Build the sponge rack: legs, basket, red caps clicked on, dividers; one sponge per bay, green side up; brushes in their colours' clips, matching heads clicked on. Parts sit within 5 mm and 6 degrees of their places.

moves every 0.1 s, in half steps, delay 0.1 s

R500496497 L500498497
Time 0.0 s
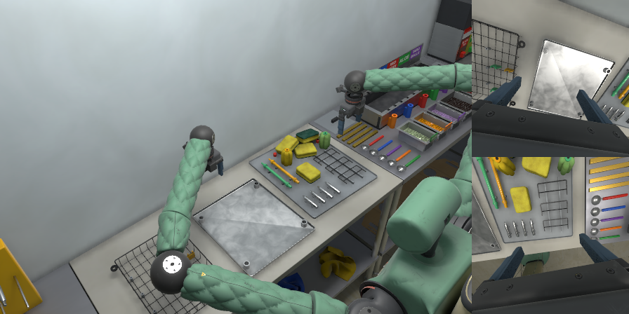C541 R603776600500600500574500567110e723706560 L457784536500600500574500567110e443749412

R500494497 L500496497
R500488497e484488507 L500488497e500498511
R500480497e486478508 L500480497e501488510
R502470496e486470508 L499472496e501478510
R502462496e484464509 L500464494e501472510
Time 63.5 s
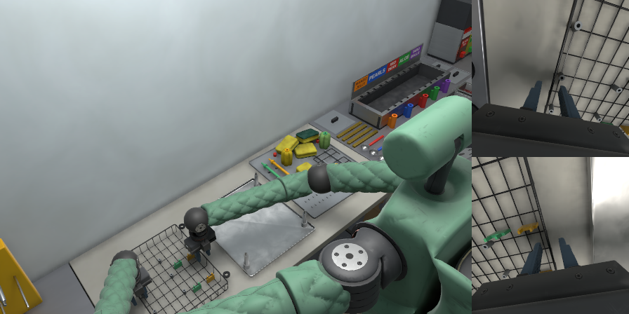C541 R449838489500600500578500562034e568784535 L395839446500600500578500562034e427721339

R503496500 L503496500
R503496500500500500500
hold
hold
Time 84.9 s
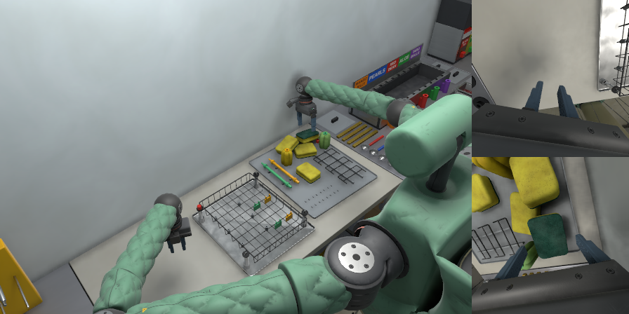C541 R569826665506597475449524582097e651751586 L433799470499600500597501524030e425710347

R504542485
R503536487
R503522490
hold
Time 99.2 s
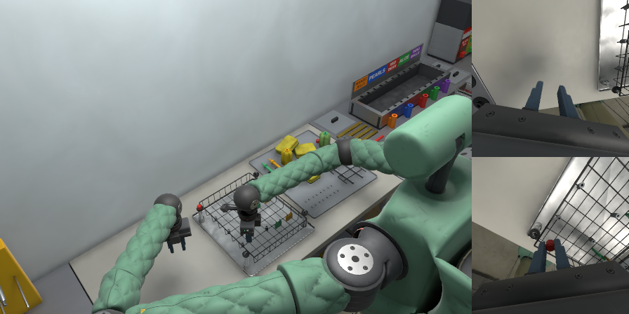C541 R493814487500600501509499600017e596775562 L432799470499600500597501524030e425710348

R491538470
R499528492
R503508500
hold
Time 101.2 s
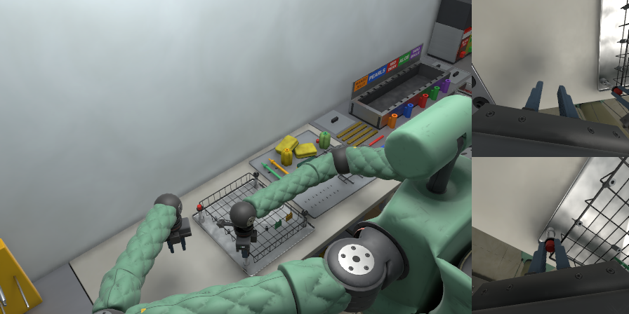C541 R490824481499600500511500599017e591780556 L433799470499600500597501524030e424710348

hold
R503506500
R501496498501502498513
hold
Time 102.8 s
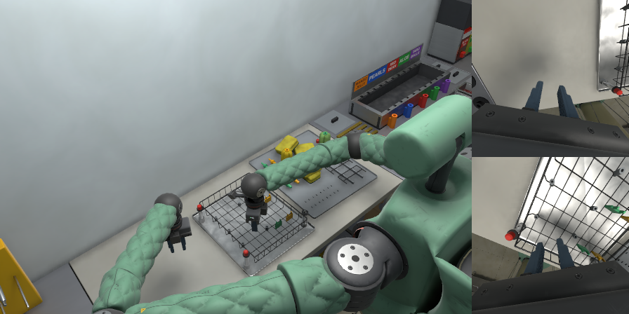C541 R502813505500600500520500598026e607773568 L433799470499600500597501524030e424710348

R549498599500508500500
R551498601500508500500
R551498603500510500500
R551498601500510500500
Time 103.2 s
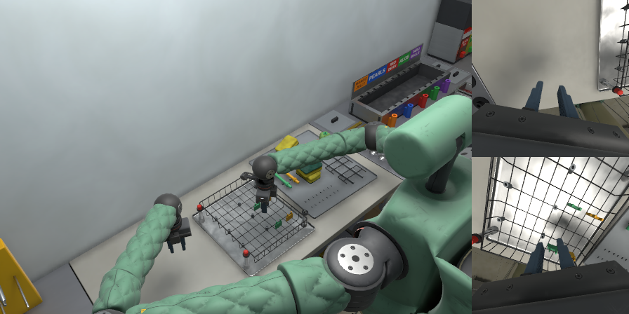C541 R512813527500600500526500597026e626769576 L432799470499600500597501524030e425710347

R551498603500508500500e570474521
R551498603500508500500
R550496602500510500500
R549498599501510498500
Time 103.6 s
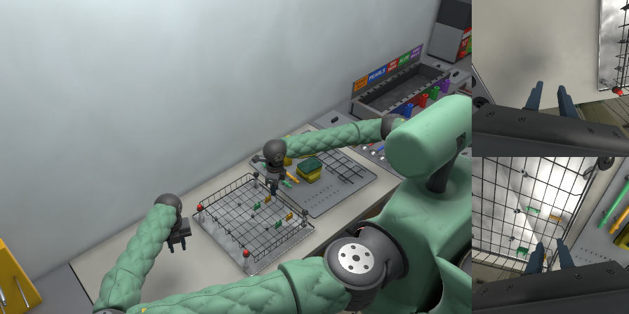C541 R522813549500600500533500595026e643764580 L433799470499600500597501524030e425710347

R551498601503508500500
R552498602502508501500
R551498601500510500500
R551496601500510500500e542478505
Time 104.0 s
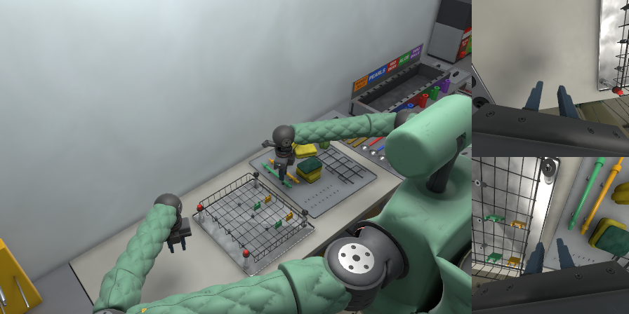C541 R533813571500600500539500592026e657760582 L433799470499600500597501524030e425710347

R551496603500508500500e539478505
R551498603500508500500e536482503
R549498599500510500500e529484502
R551496601502510501500
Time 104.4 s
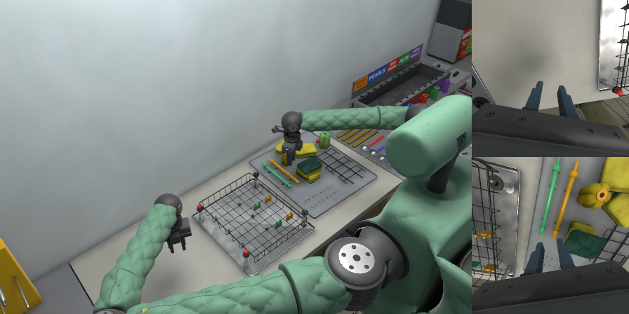C541 R543813593500600500545500589026e669756583 L433799470499600500597501524030e425710347

R551498601502508501500
R551498601500508500500
R551496601501510498500
R552496602501510498500
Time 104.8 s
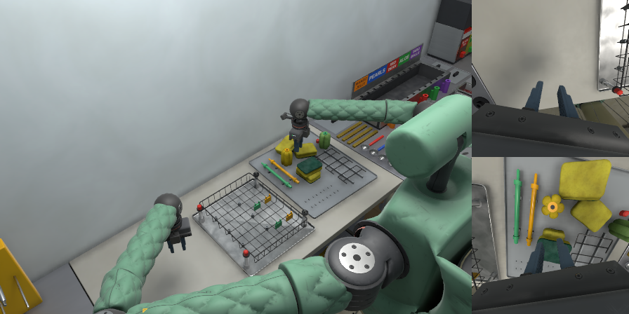C541 R554813615500600500551500586026e676752583 L433799470499600500597501524030e425710347

R551496603500508500500
R550498602502508501500e494488505
R551498601502510501500
R551496598500510500500
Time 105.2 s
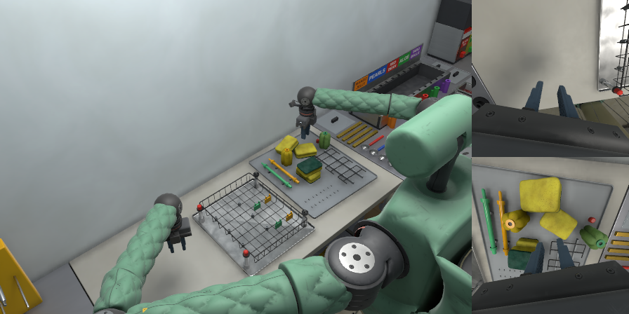C541 R564813637500600500556500583026e679749583 L433799470499600500597501524030e425710347

R549496599501508498500
R549498599503508500500
R547506595502508501500
R538536575502510501500e458510505
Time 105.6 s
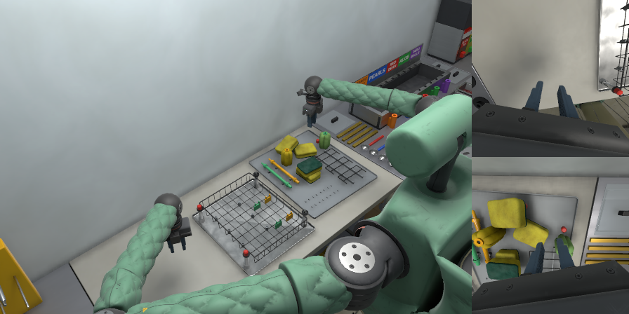C541 R575813659500600500562500579026e678748584 L433799470499600500597501524030e425710347

R522568543501510498500e453522502
R512578520501508498500
R505566504
R500536497
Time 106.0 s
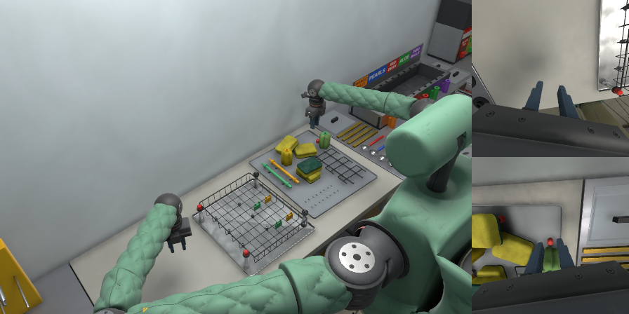C541 R579826668501600499567500575026e673751584 L433799470499600500597501524030e425710347

hold
hold
hold
hold
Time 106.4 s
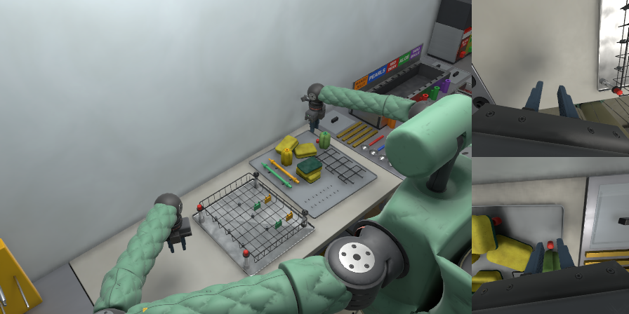C541 R579829668500600500567500575026e672753583 L433799470499600500597501524030e425710347

hold
hold
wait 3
R514516483
R525536468502500501500
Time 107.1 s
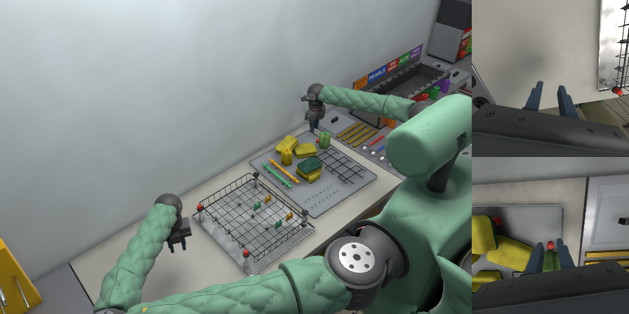C541 R579829668501600500567500575026e672753583 L433799470499600500597501524030e425710347

R526546467
R517542475
R511540486
R504534495
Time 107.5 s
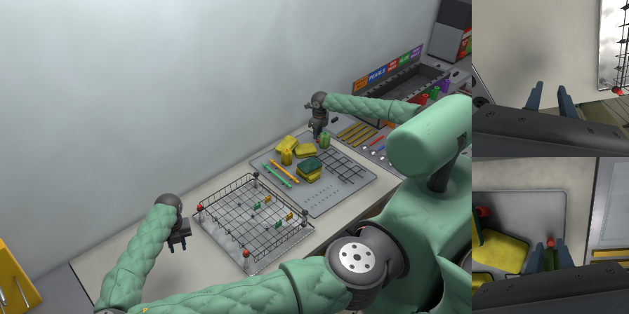C541 R583838662500600500567500575026e678757581 L433799470499600500597501524030e425710347

R501518498
R501504498
hold
R502496497500500500474
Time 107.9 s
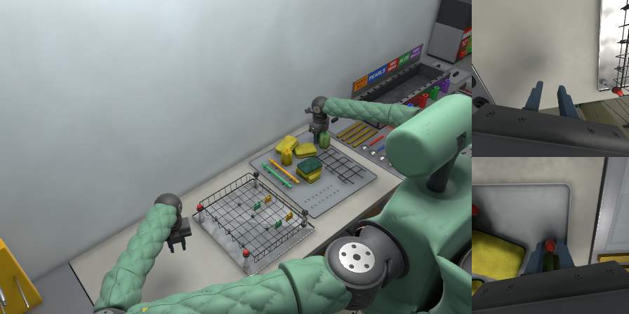C541 R583843662500600500567500575026e677759580 L433799470499600500597501524030e425710347

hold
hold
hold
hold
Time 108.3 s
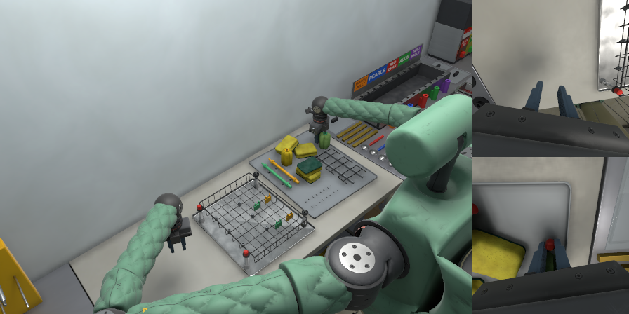C541 R584843662500600500567500575017e678759580 L433799470499600500597501524030e425710347

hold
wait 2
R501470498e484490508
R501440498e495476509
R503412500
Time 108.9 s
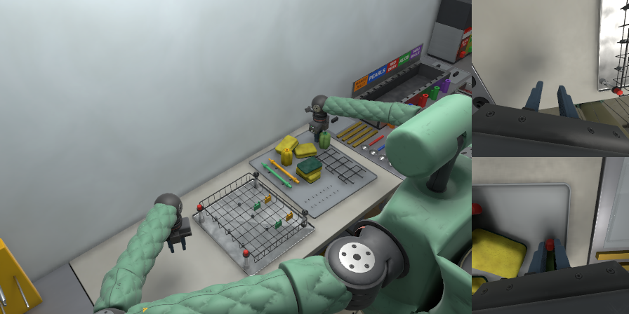C541 R583840662500600500567500575017e678758581 L433799470499600500597501524030e425710347

R499398494
R497392485
R493400467
R486430436e514480501
